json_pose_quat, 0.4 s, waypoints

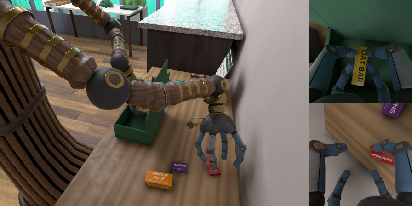R 824 -327 886, 6 -60 -80, 64 64 -43, 97, tips 0 -59 179, 58 0 179, 0 58 179, -58 0 179. L 557 8 865, 47 -12 -88, 46 -81 35, 45, tips 0 31 175, 27 0 175, 3 -34 177, -32 4 176. Base. Camera 538 -733 1465, 6 80 -60, 100 -4 3
{"right": {"position": [0.824, -0.327, 0.886], "rotation": [0.136, 0.313, 0.895, -0.287], "gripper": 0.097, "thumb": [0.000, -0.059, 0.179], "index": [0.058, 0.000, 0.179], "middle": [0.000, 0.058, 0.179], "ring": [-0.058, 0.000, 0.179]}, "left": {"position": [0.557, 0.008, 0.865], "rotation": [0.126, 0.928, 0.277, 0.215], "gripper": 0.045, "thumb": [0.000, 0.031, 0.175], "index": [0.027, 0.000, 0.175], "middle": [0.003, -0.034, 0.177], "ring": [-0.032, 0.004, 0.176]}, "base": [0.000, 0.000, 0.000]}

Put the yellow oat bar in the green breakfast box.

{"right": {"position": [0.823, -0.327, 0.886], "rotation": [0.137, 0.313, 0.895, -0.288]}, "left": {"position": [0.557, 0.008, 0.829], "rotation": [0.127, 0.932, 0.260, 0.217], "gripper": 0.030, "thumb": [0.000, 0.032, 0.176], "index": [0.029, 0.000, 0.175], "middle": [0.000, -0.030, 0.175], "ring": [-0.029, 0.000, 0.175]}}
